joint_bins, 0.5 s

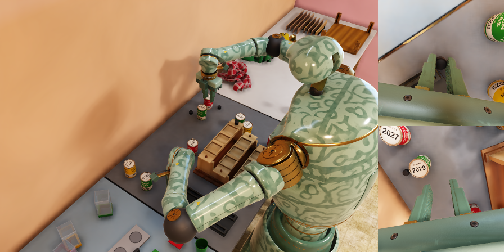R joints 101 27 -91 85 -129 111 120, 572 -143 164, -2 -5 -100, -99 14 1, 29. L joints 69 62 -80 121 83 -102 -42, 452 309 44, 17 18 -97, 71 -71 0, 17. Torso joints 215. Base. Camera -32 890 1142, 41 -59 -70, -82 -58 2

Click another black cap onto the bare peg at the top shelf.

108 128 147 103 127 106 159 66 168 87 116 157 189 62 216 0 128 128 128 128
